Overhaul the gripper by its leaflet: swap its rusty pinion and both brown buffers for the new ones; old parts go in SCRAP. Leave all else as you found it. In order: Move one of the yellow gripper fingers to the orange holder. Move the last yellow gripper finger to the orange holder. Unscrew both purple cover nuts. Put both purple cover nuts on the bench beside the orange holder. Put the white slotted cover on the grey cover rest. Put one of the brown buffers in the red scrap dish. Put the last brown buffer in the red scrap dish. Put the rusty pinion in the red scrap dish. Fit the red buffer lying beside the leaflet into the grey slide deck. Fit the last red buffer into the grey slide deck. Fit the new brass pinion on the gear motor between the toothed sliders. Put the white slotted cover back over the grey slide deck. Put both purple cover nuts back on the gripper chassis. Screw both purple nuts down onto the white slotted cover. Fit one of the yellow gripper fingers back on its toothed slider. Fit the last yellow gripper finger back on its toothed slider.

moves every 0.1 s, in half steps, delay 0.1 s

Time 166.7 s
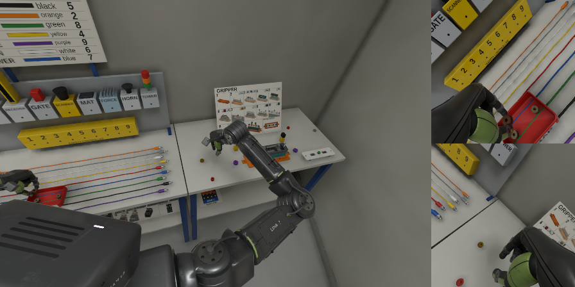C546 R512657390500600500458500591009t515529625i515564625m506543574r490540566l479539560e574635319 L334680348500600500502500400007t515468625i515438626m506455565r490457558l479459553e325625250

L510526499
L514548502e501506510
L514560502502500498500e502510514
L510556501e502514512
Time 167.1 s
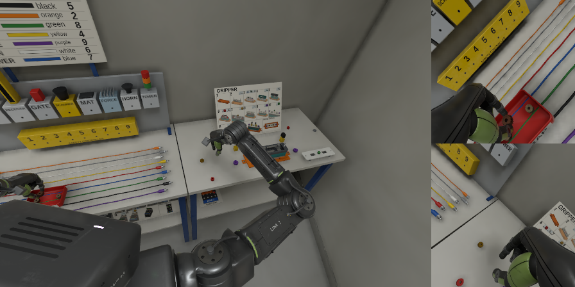C546 R512657390500600500458500591009t515529625i515564625m506543574r490540566l479539560e574635319 L336688349500600500502500400007t515468625i515438626m506455565r490457558l479459553e325626251

L504542499t502492498i501510497m500500499r500500499l500499499e501508508
L502524498e501506506
L500512498t502494499i501507498
L500504498t500498500i500502500m500500501l500501501
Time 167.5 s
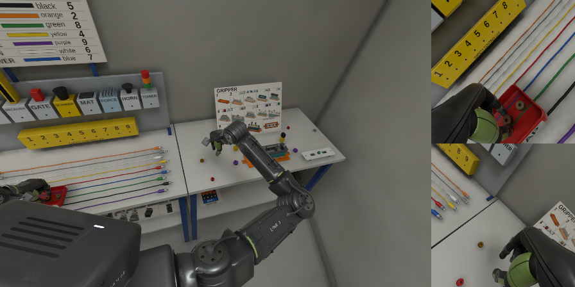C546 R512657390500600500458500591009t515529625i515564625m506543574r490540566l479539560e574635319 L337696349501600501502501400007t516469625i515438626m506455564r490458557l478459552e325628253

Lt499501500i500498500m500500501r500500501
Lt499503500i500496500
Lt499505499i499495499
Lt500505499i500495499m500501503r500502503l500500502
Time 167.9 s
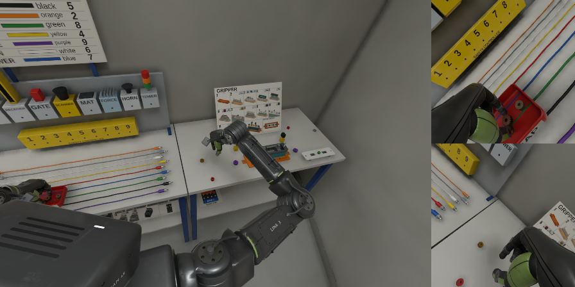C546 R512657390500600500458500591009t515529625i515564625m506543574r490540566l479539560e574635319 L337697349501600501502501400010t515471625i515435626m506455565r490458558l478460553e325629253

Lt500503500i500497500m500501504r500501505l500500503
Lt500501500i500499500m500500503r500500504l500500503
Li500501500m500500502r500500503l500500503
Lt500499500m500500502r500500502
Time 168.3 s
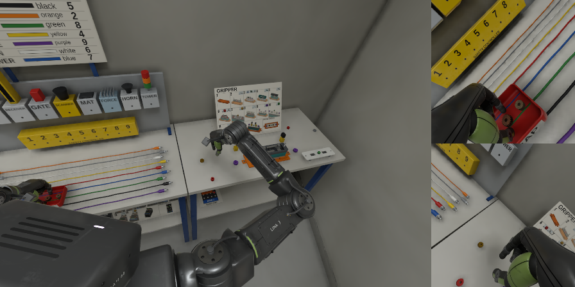C546 R512657390500600500458500591009t515529625i515564625m506543574r490540566l479539560e574635319 L337697349501600501502501400016t515475625i515431626m507456569r490459562l478460556e325629253

L500496498r500500502
L500486498m500500502r500500502l501500501
L500470500m500500502
L500444500m500500502r500501501
L500420498m500500502r500501501l500501501
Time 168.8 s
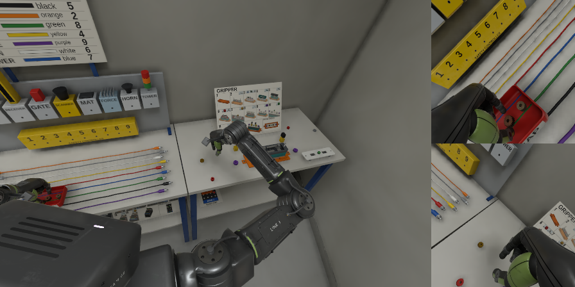C546 R512657390500600500458500591009t515529625i515564625m506543574r490540566l479539560e574635319 L336694349501600501502501400014t515474625i515432625m507457571r490459565l478460558e325628252

L500402498m500500502
L500394498
L500394498l501500501
L500402498e502472502
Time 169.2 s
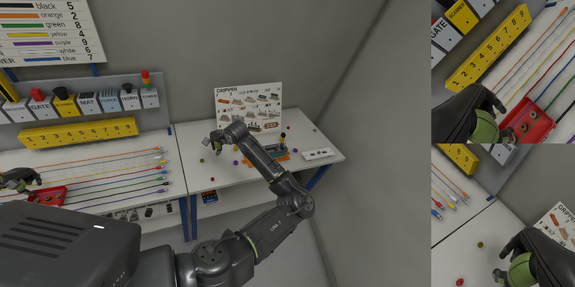C546 R512657390500600500458500591009t515529625i515564625m506543574r490540566l479539560e574635319 L336674349500600501502501400014t515474625i515432625m507457573r490460566l478461559e325624250

L500426500
L500454500
L500480498
hold
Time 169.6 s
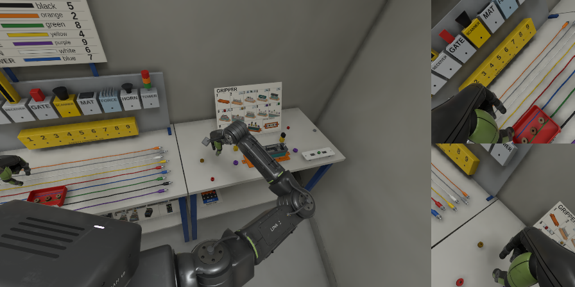C546 R513657390500600500458500591009t515529625i515564625m506543574r490540566l479539560e574635319 L336659349501600501502501400014t515474625i515432625m507457574r490460566l479461559e325619251

hold
hold
B500498500
B500494500
B501487500
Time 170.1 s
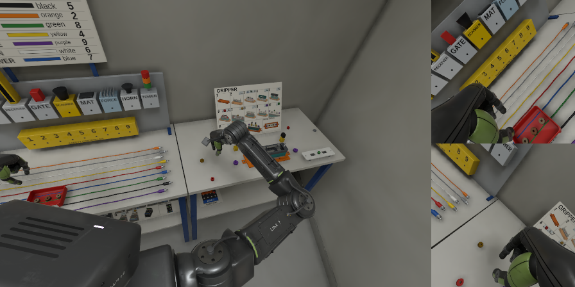C546 R512657390500600500458500591009t515529625i515564625m506543574r490540566l479539560e574635319 L337658349501600501502501400014t515474625i515432625m507457574r490460566l479461559e326619251

B502479500
B502472500
B502466500
L504496499500500502500 B503460500
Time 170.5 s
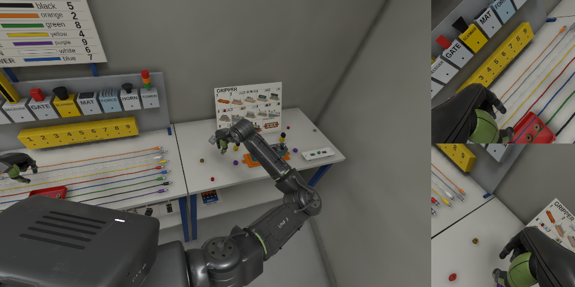C546 R520657393500600500458500591009t515529625i515564625m506543574r490540566l479539560e582635321 L344658352501600501502501400014t515474625i515432625m507457574r490460566l479461559e333619254

B503455501
B503450501
B504446500
B505442500
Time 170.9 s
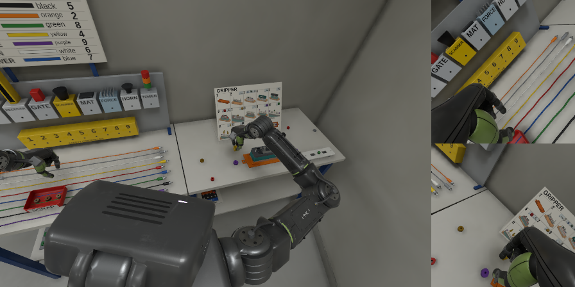C546 R538657400500600500458500591009t515529625i515564625m506543574r490540566l479539560e600635328 L362658358500600501502501400014t515474625i515432625m507457574r490460566l479461559e352619260

B505438501
B504435501
B504434500
B505434500
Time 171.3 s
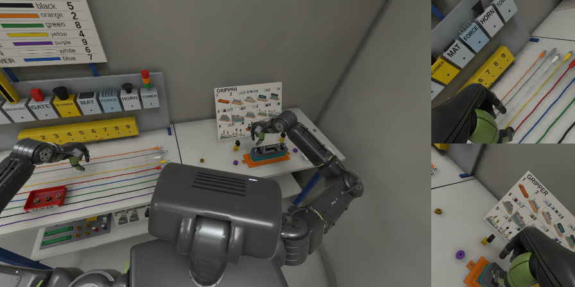C546 R563657409500600500458500591009t515529625i515564625m506543574r490540566l479539560e625635338 L387658368500600500502500400014t515474625i515432625m507457574r490460566l479461559e377619269

B505433501
B505433501
B504434500
B504436500
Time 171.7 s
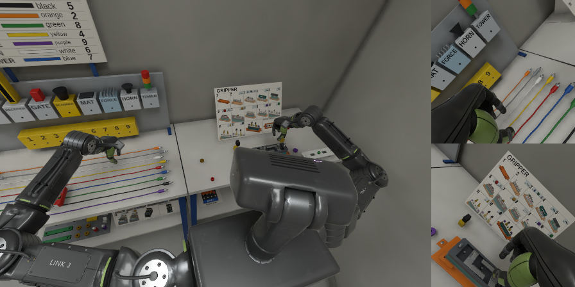C546 R590657419500600500457500590009t515529625i515564625m506543574r490540566l479539560e652635348 L415658377500600500503500400014t515474625i515432625m507457574r490460566l479461559e404619279

B504439501
B504443501
B504448500
B504452500
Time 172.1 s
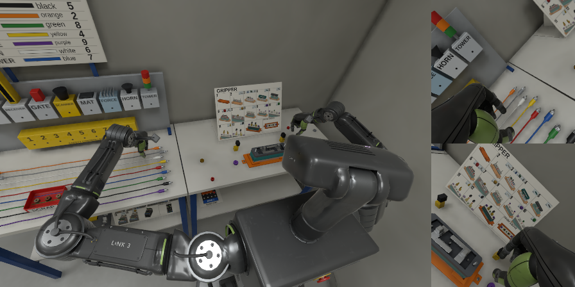C546 R616657429500600500457500590009t515529625i515564625m506543574r490540566l479539560e678635357 L440658386500600500503500400014t515474625i515432625m507457574r490460566l479461559e429619288

B503457500
B502463500
B502469500
L497498495 B502475501
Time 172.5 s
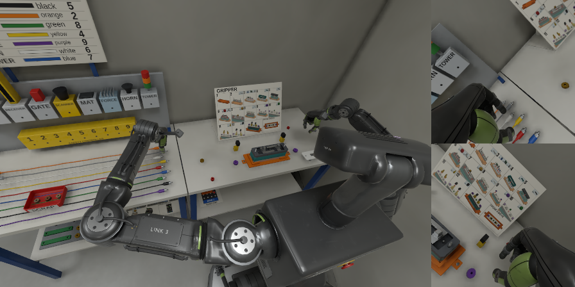C546 R632657435500600500457500590009t515529625i515564625m506543574r490540566l479539560e695635364 L456658393500600500503500400014t515474625i515432625m507457574r490460566l479461559e447619295

B501482501
B501490500
hold
hold
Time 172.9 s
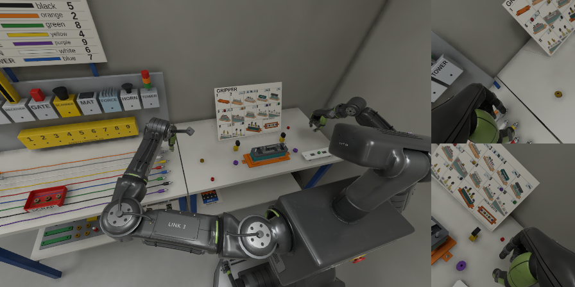C546 R642657439500600500457500590009t515529625i515564625m506543574r490540566l479539560e703635367 L466658396500600500503500400014t515474625i515432625m507457574r490460566l479461559e455619297

hold
hold
L504496499500500500500
hold
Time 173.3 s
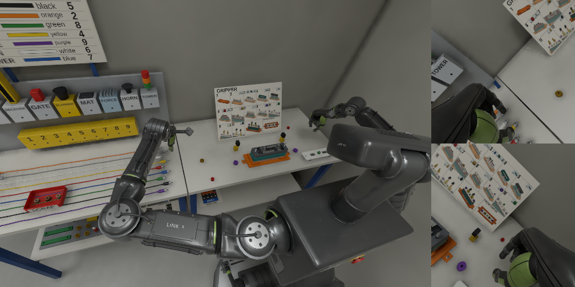C546 R641657438500600500457500590009t515529625i515564625m506543574r490540566l479539560e703635367 L465658396500600501503501400014t515474625i515432625m507457574r490460566l479461559e455619298

hold
hold
R500498512500504500500i500501500
R503498533500510500500
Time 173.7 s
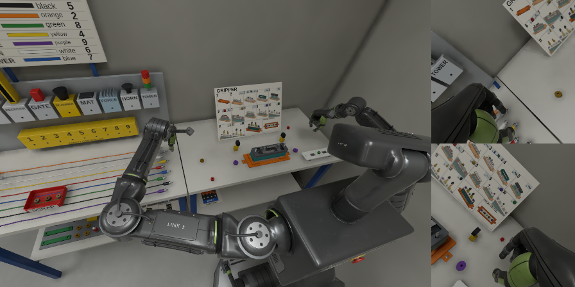C546 R641657438500600500457500590009t515529625i515564625m506543574r490540566l479539560e703635367 L465658396500600500503500400014t515474625i515432625m507457574r490460566l479461559e455619298

R505498563500518500500
R507498590500526500500
R507500606500530498500
R504502610502532498500
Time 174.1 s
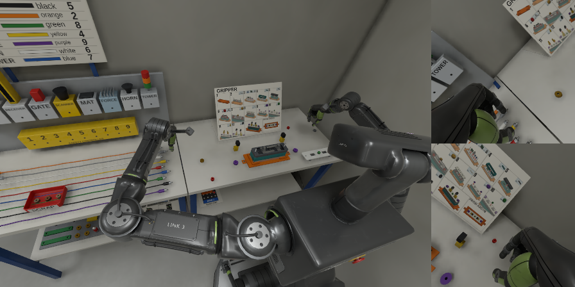C546 R642657452499600499469500595010t515529625i515565625m506543574r490540566l479539560e696637376 L465658396500600500503500400014t515474625i515432625m507457574r490460566l479461559e455619298

R493510602502526498500
R482524594502518498500
R470542582502510498500
R464560565
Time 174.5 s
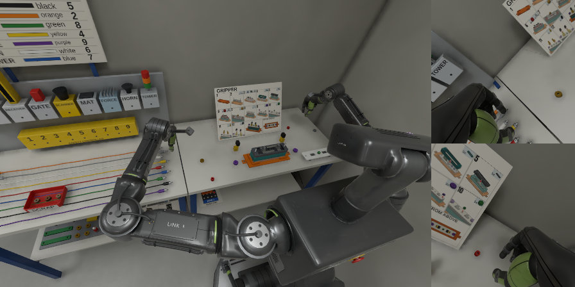C546 R641659472500600499486501599010t515529625i515565625m506543574r490540566l479539560e678638389 L465658396500600500503500400014t515474625i515432625m507457574r490460566l479461559e455619298

R474576541
R489586519e482530501
R499586506t500499500e497532492
R502580500
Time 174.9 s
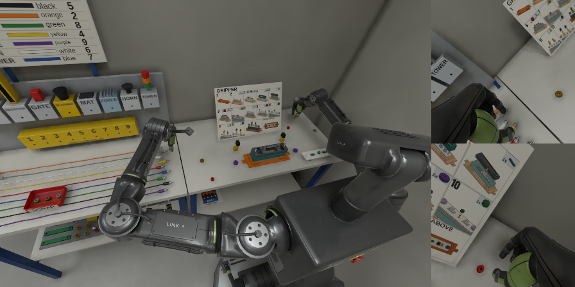C546 R634676485500600499489501599010t515529625i515565625m506543574r490540566l479539560e668642393 L465658396500600500503500400014t515474625i515432625m507457574r490460566l479461559e455619297

R500560498
R500532498502500500500
R500512498
hold
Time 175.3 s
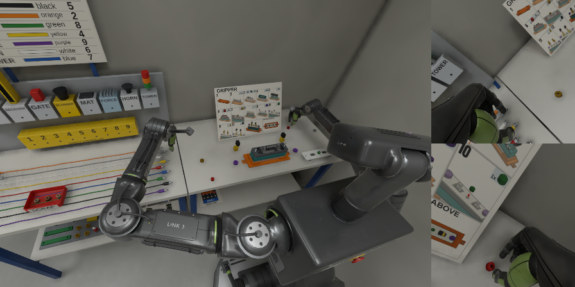C546 R634689486500600500489500599011t515528625i515565625m506543574r490540566l479539560e668647392 L465658396500600500503500400014t515474625i515432625m507457574r490460566l479461559e455619297

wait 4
R502496498
hold
hold
R502498498
hold
R502502498
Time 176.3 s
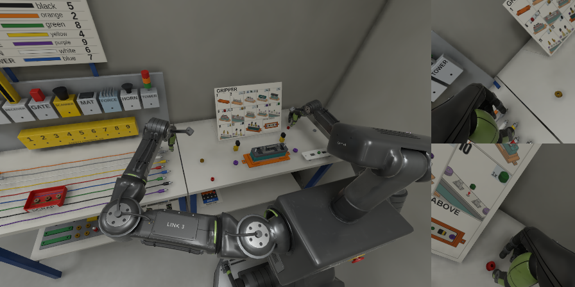C546 R635690486500600500489500599011t515528625i515565625m506543574r490540566l479539560e668648392 L465658396500600500503500400014t515474625i515432625m507457574r490460566l479461559e455619297

R500508500
R498516500
R498526500
R500530500
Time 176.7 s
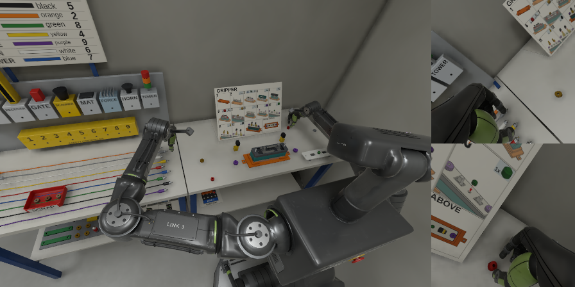C546 R634692486500600500489500599011t515528625i515565625m506543574r490540566l479539560e667648392 L465658396500600500503500400014t515474625i515432625m507457574r490460566l479461559e455619297

R500526498
R502518498
R502510498
hold
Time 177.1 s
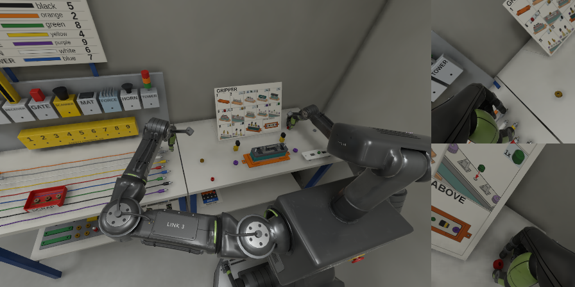C546 R634698486500600500489500599011t514528625i515565625m506543574r490540566l479539560e666651391 L465658396500600500503500400014t515474625i515432625m507457574r490460566l479461559e455619297

hold
Rt500506500i500496500
R500500498
Rt500506500i500495500
Rt501506500i501494500
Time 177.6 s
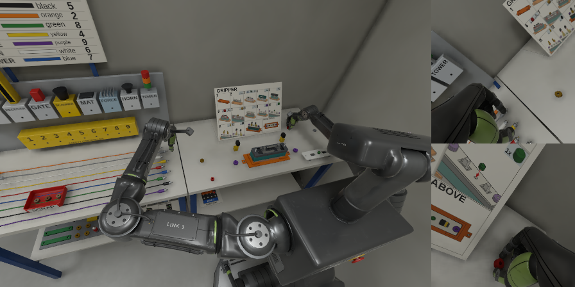C546 R634698486500600500489500599006t515532625i515563626m506543574r490540566l479539560e666651391 L465658396500600500503500400014t515474625i515432625m507457574r490460566l479461559e455619297

Rt501504499i501496499
Rt501508497i501492497m500500497r500500497l500500498
Rl501500497
Rt500509497i501491497m500500497
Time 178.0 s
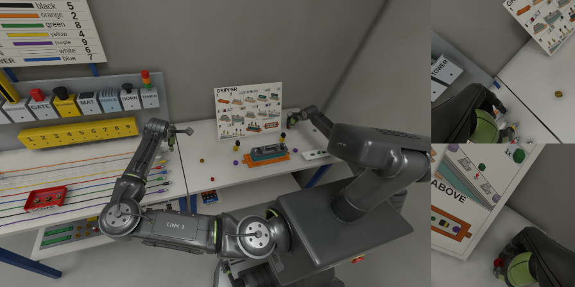C546 R634698486500600500489500599004t515534625i515562626m506543574r490540566l479539559e666651391 L465658396500600500503500400014t515474625i515432625m507457574r490460566l479461559e455619297

Ri501491498m500500497r500500497l501501497
Rm500500497
hold
Rt502508498m500500497r499500497l500500498
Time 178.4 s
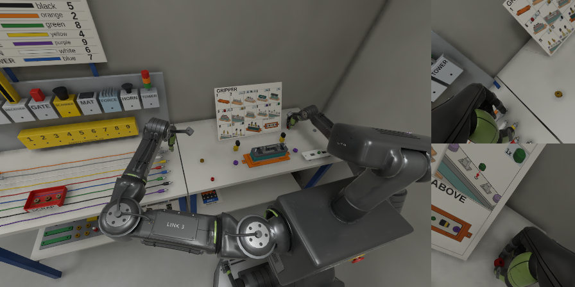C546 R634698486500600500489500599003t514535624i515561626m507544570r491540562l479540555e666651391 L465658396500600500503500400014t515474625i515432625m507457574r490460566l479461559e455619297

hold
R502498498
R502490498m500500497r500501498l500501498
R500476498
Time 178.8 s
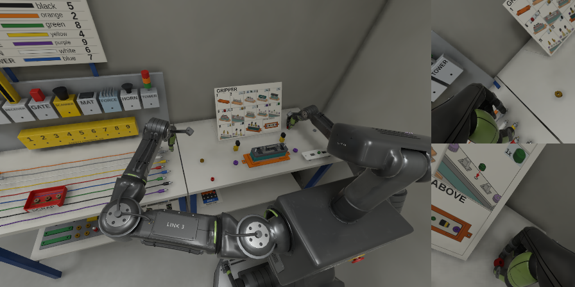C546 R634698486500600500489500599003t515535624i515561626m507544567r490540559l479540554e666651391 L465658396500600500503500400014t515474625i515432625m507457574r490460566l479461559e455619297

R500448498
R500426498
R500414498m500501500r500501500
R500412498
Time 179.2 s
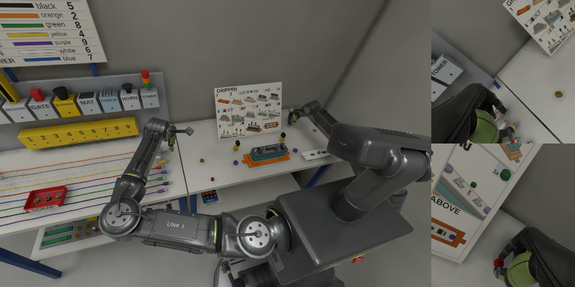C546 R634691486500600500489500599003t515535624i515561626m507544565r490541558l478541552e667648392 L465658396500600500503500400014t515474625i515432625m507457574r490460566l479461559e455619297

R500414498
R500424498e496460512
R500444498
R502466498
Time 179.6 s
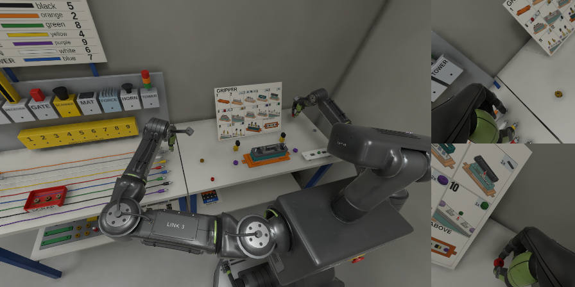C546 R634671486500600500489500599003t515535624i515561626m507545565r490542558l478541552e668640394 L465658396500600500503500400014t515474625i515432625m507457574r490460566l479461559e455619297

R502486498
hold
R500498498
hold
B499500500
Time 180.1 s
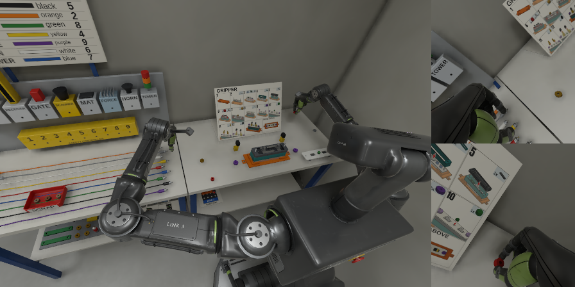C546 R634667486500600500489500599003t515535624i515561626m507545565r490542558l478541552e667638394 L465658396500600500503500400014t515474625i515432625m507457574r490460566l479461559e455619297

B491499500
B480497500
B473496500
B477497500
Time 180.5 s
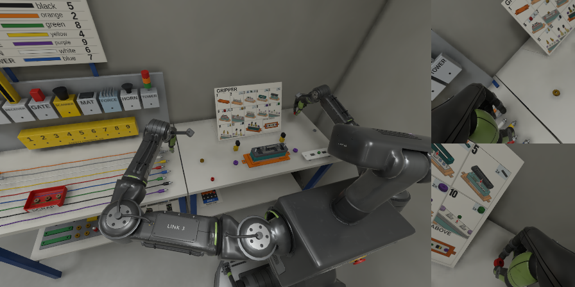C546 R635668483500600500489501599003t515535624i515561626m507545565r490542558l478541552e669638391 L466659393501600500503500400014t515474625i515432625m507457574r490460566l479461559e457619293

hold
hold
hold
hold
